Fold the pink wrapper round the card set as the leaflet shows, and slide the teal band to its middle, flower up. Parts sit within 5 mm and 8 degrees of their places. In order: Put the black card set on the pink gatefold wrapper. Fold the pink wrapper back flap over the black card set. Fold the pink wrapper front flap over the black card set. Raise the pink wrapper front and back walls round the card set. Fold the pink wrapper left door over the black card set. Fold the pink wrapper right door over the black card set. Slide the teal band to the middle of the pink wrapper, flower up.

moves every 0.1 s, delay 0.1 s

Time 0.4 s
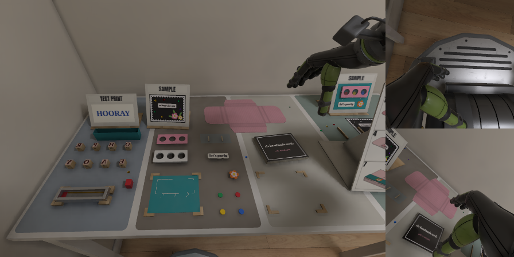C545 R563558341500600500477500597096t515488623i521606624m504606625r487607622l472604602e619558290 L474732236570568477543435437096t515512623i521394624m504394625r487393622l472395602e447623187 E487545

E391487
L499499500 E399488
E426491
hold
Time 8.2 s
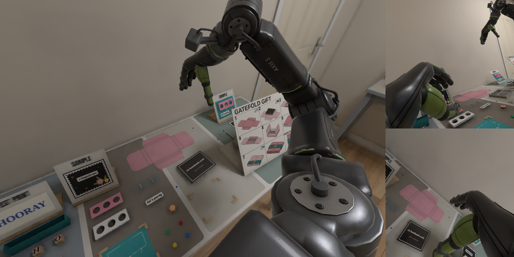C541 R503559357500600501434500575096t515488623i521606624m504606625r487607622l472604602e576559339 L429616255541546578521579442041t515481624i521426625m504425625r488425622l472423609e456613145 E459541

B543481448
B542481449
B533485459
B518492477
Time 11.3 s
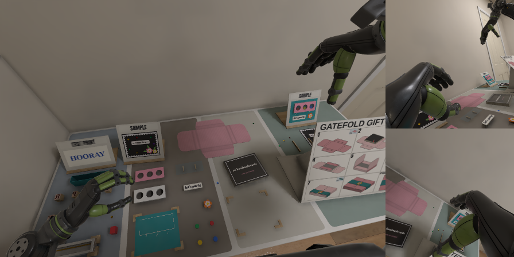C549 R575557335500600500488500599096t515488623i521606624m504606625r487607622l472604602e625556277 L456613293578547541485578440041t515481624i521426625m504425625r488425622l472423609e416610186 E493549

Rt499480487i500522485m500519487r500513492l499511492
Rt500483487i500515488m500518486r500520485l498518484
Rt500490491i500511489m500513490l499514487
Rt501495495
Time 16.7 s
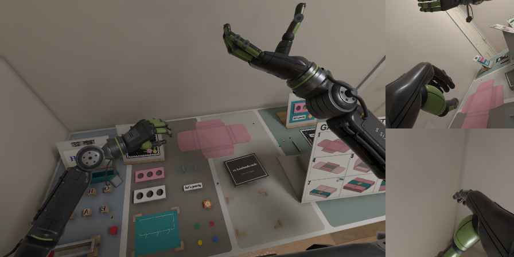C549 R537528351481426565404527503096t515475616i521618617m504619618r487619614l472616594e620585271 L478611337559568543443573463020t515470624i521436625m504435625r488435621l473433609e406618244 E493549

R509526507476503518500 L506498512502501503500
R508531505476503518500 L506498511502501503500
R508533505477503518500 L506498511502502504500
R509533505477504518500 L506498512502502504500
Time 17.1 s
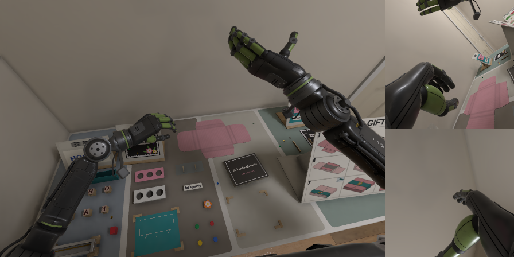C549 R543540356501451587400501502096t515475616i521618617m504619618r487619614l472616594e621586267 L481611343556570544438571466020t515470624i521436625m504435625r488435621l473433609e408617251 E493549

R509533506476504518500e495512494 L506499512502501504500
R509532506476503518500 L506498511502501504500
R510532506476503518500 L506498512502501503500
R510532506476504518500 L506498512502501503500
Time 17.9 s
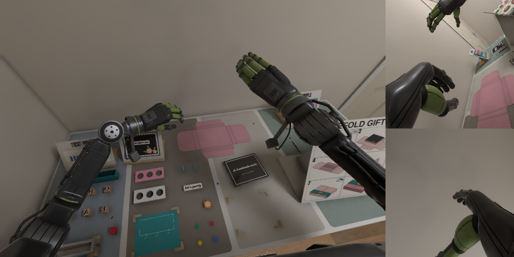C549 R552572362519526595414458529096t515475616i521618617m504619618r487619614l472616594e618593263 L487611354550574546429565473020t515470624i521436625m504435625r488435621l473433609e413614264 E493549

R503534484476508515500 L506497511502501504500
R500535478476510514500 L506498511502501504500
R499536474475511513500 L505498511502501503500
R500536473475511513500 L505498512502501503500
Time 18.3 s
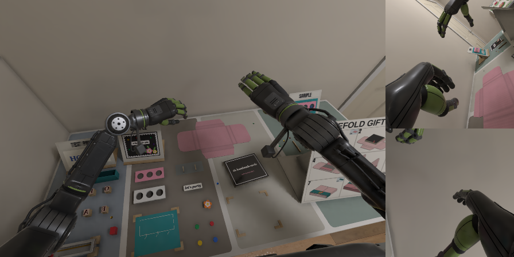C549 R554591354519566573432455558096t515475616i521618617m504619618r487619614l472616594e616597260 L490610360546575547425562476020t515470624i521436625m504435625r488435621l473433609e417611271 E493549

R500536474475510513500 L506498511502502504500
R500537474475510513500 L506498511502502504500
R501537474475511513500 L506498512502501503500
R501537474475511513500 L506498512502501503500
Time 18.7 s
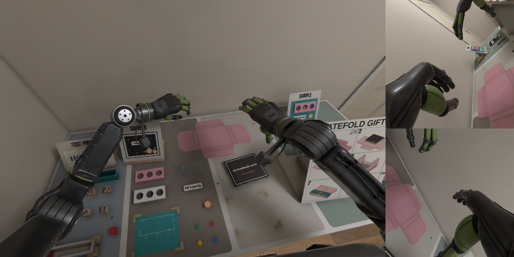C549 R554606343513588545448467579096t515475616i521618617m504619618r487619614l472616594e615600258 L492610365544576548422558479020t515470624i521436625m504435625r488435621l473433609e419609276 E493549

R501538475476511513500 L505498511502501504500
R501539476477510512500 L505498510502501503500
R501539482483507509500 L503499507502501502500
R500537488489505505500 L502498504
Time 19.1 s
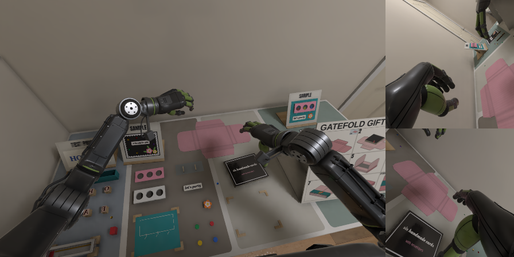C549 R554626330498600506468493595096t515475616i521618617m504619618r487619614l472616594e612604250 L495610371541577549418555482020t515470624i521436625m504435625r488435621l473433609e423606281 E493549

R500529494 L500499501500500501500
R499520498
R499510499500500500500 L499499499
hold
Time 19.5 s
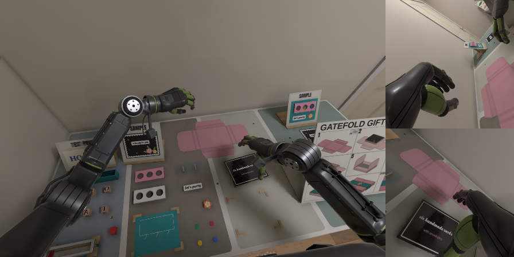C549 R554637328495600500471499596096t515475616i521618617m504619618r487619614l472616594e611606247 L495610372540577549418554483020t515470624i521436625m504435625r488435621l473433609e423605282 E493549

hold
R500503499
R499509498
R498518497501500500500
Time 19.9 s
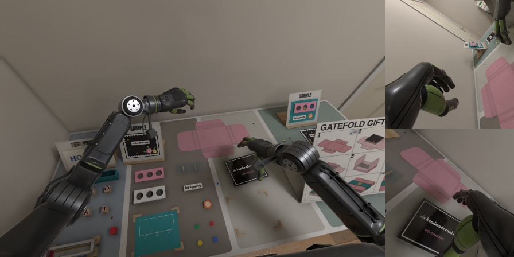C549 R554639328494600499472499596096t515475616i521618617m504619618r487619614l472616594e610607246 L496610372540577549417554483020t515470624i521436625m504435625r488435621l473433609e423605282 E493549

R498523498
R498523498
R499520499
R499516499
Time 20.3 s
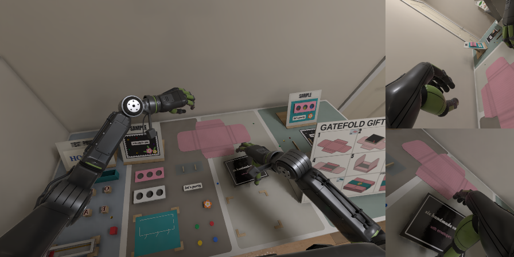C549 R553648327494600500471498596096t515475616i521618617m504619618r487619614l472616594e608609243 L496610372540577549418554483020t515470624i521436625m504435625r488435621l473433609e423605282 E493549

R499513499
R500508499
R500505499
Rt499500500
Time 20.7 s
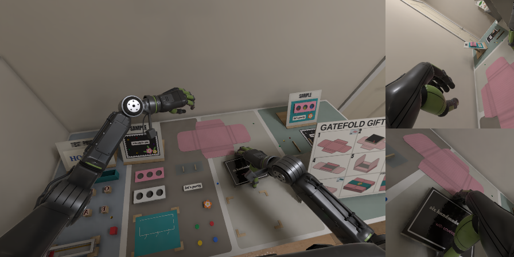C549 R553654327494600500471498596096t515475616i521618617m504619618r487619614l472616594e607610241 L496610372540577549418554483020t515470624i521436625m504435625r488435621l473433609e423605282 E493549

hold
Rt499501500
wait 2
R499499498t500501500
R499497499
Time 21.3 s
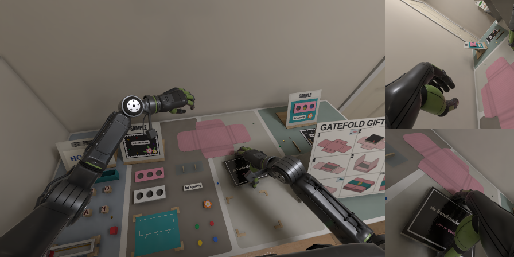C549 R554654327494600501472498596096t515475616i521618617m504619618r487619614l472616594e607610241 L496610372540577549418554483020t515470624i521436625m504435625r488435621l473433609e423605282 E493549

R499495499
R499493499
hold
R500497499
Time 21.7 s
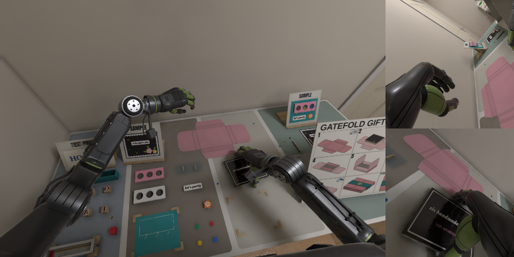C549 R553653327494600500472498596096t515476616i521618617m504619618r487619614l472616594e607610241 L496610372540577549418554483020t515470624i521436625m504435625r488435621l473433609e423605282 E493549

hold
hold
Rt500502501i500493504m500495503r500495503l500495504
Rt500505503
Ri500493504m500495503r500496503l500495504
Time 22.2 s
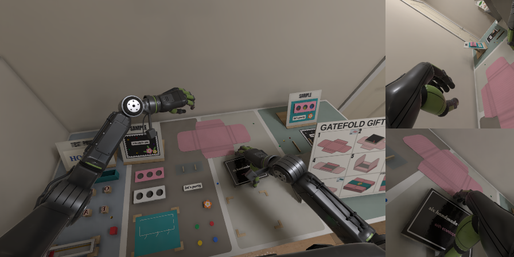C549 R554652327494600500472498596096t515476616i521617618m504618619r487618614l472615594e607610241 L496610372540577549418554483020t515470624i521436625m504435625r488435621l473433609e423605282 E493549

Ri500494503m500495503r500496503l500495504
Ri500495503m500495503r500496503l500495504
Rt500501501i500495503m500495503r500495503
Rt500502501i501500500m500495502r500495503l500494504
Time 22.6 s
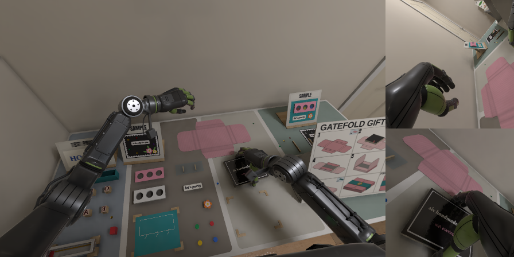C549 R554652327494600500472498596096t515481619i521609623m504610623r488612619l472607600e607610241 L496610372540577549418554483020t515470624i521436625m504435625r488435621l473433609e423605282 E493549

Rt500504502i500500499m500495501r500494502l500495503
Rt500502501m500495501r500494501
Rt500499500r500495500l500497502
Rt500504502i500495502m500500501r500499500
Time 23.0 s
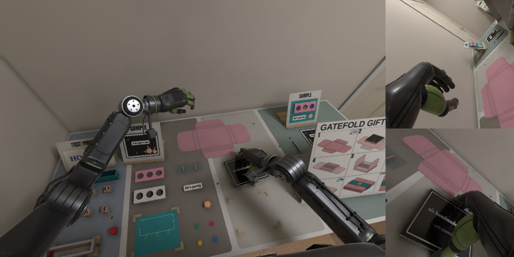C549 R554652327494600500472498596096t515482620i521608623m504606625r488606621l472602604e607610241 L496610372540577549418554483020t515470624i521436625m504435625r488435621l473433609e423605282 E493549

Rt500510503i500494502r500499500
Rt500516504i500493502m500499500r500498501
Rm500498500
Rt499511502i500491503m500496500r500496501
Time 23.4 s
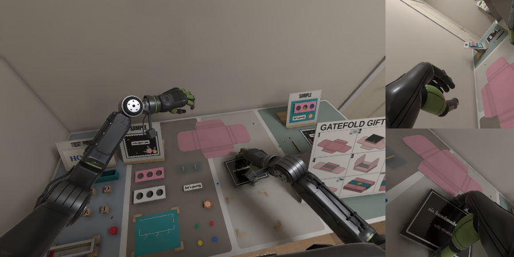C549 R554652327494600500471498596096t516485621i521607623m504607625r487606621l472599605e607610242 L496610372540577549418554483020t515470624i521436625m504435625r488435621l473433609e423605282 E493549

Rt499509502i500490503m500495501
Rt498508502
hold
hold
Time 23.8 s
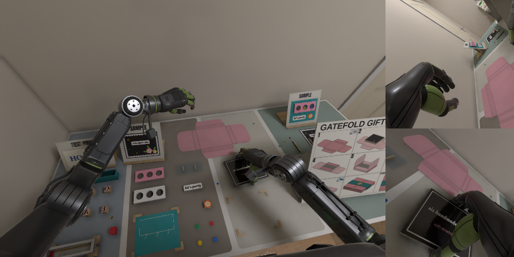C549 R554652327494600500472498596096t516484621i521606624m504606625r487605621l472599605e607610242 L496610372540577549418554483020t515470624i521436625m504435625r488435621l473433609e423605282 E493549

R499496499
R499492499
R499483499501500500500
R498477500
R493478508
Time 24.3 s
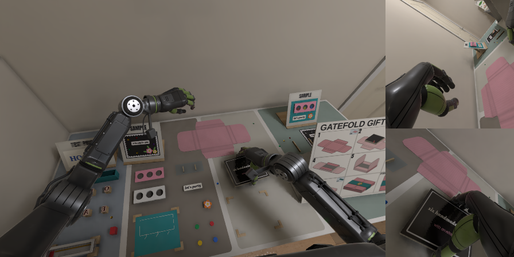C549 R553649327494600500472498596096t515484621i521606624m504606625r487605621l472599605e608609242 L496610372540577549417554483020t515470624i521436625m504435625r488435621l473433609e423605282 E493549

R488483517500501500500
R481490527500502500500
R477496535500503500500
R474497539500503500500t497510502r500495501
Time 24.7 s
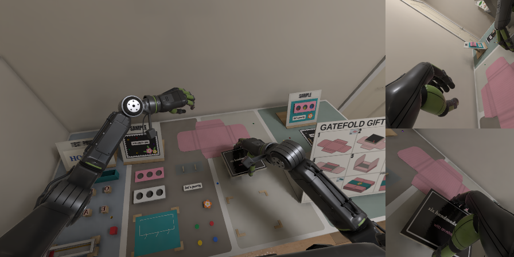C549 R548642336494600501473498596096t515484621i521606624m504606625r487605621l472599605e601613256 L495610372540577549417554483020t515470624i521436625m504435625r488435621l473433609e423605282 E493549

R474497539500503500500
R474497538500503500500
R474497538501503500500
R475497538501503500500
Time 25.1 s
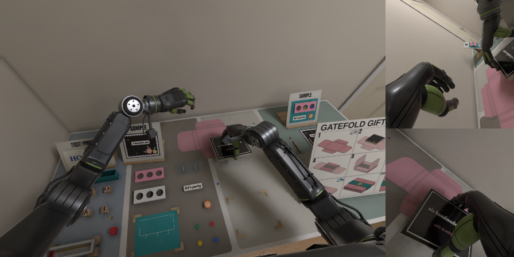C549 R538642351495600500477499597096t515485621i521606624m504606625r487605621l472599605e590616269 L496610371540577549417554483020t515470624i521436625m504435625r488435621l473433609e423605282 E493549

R475498537501503500500
R478502532501503500500
R483507525
R491511513t498508502
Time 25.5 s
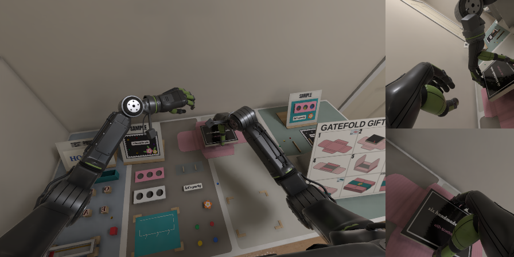C549 R528642367495600500481499598096t515485621i521606624m504606625r487605621l472599605e577614282 L496610371540577549418554483020t515470624i521436625m504435625r488435621l473433609e423605282 E493549

R498512503
R501508498500501501500
R501502498
hold
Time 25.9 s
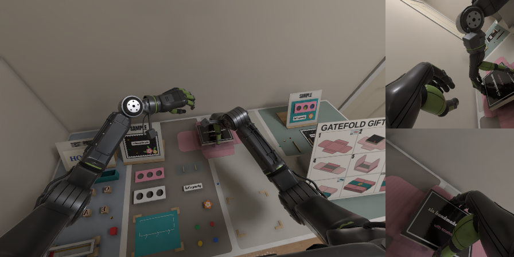C549 R526647371495600500482499598096t514484621i521606624m504605625r487605621l472599605e574615284 L496610371540577549418554483020t515470624i521436625m504435625r488435621l473433609e423605281 E493549

hold
R498502499
R498505498501499500500
R498507497
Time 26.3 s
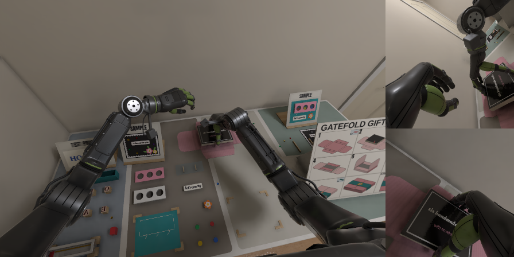C549 R525648371494600501482498598096t514484621i521606624m504606625r487605621l472599605e574615283 L496610371540577549418554483020t515470624i521436625m504435625r488435621l473433609e423605281 E493549

R499507497
R499506498
R499504499t499506501i500494502m500498500
Rt500502501i500498501m500499500r500499500
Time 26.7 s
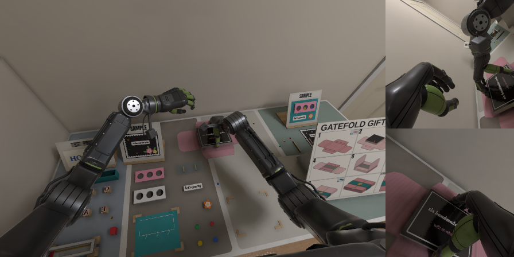C549 R525651370494600501482498598096t514484621i521606624m504606625r487605621l472599605e573616282 L496610371540577549418554483020t515470624i521436625m504435625r488435621l473433609e423605282 E493549

Rt500499499i500501499m500501500r500501500
Rt500497498i500503498m500503499r500503500l500503499
Rt500497497i500506496m500506497r500506499l500504498
Rt500495496i500510494m500509495r500510495l501510494
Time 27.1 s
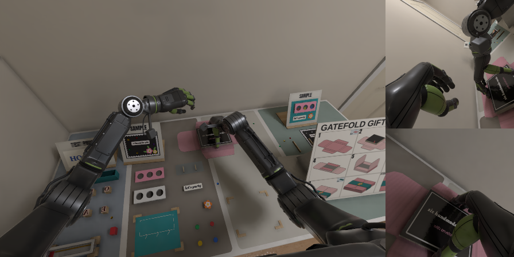C549 R525651370494600501482498598096t515480619i521607624m504607625r487607621l472600605e573616282 L496610371540577549418554483020t515470624i521436625m504435625r488435621l473433609e423605282 E493549

Rt500497498i500511493
Rt500499499
Rt501501501i501504497l499505497
Ri500499500l499504497
